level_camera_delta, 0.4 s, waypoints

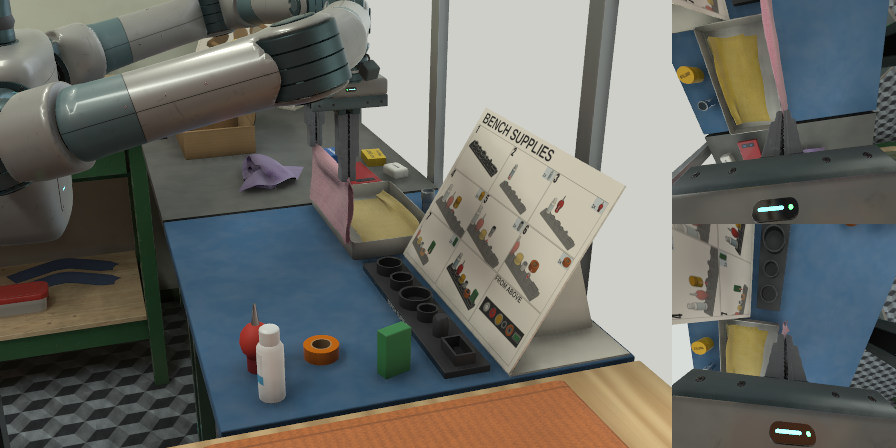R 11 485 1393, -1 100 -1, -96 -1 -28, 2. L -49 487 1600, 0 100 0, -96 -1 -27, 2. Base. Camera 656, -1 38 92, 100 2 0

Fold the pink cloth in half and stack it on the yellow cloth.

R517502552501500499503 L516501553501500499498 B500500500
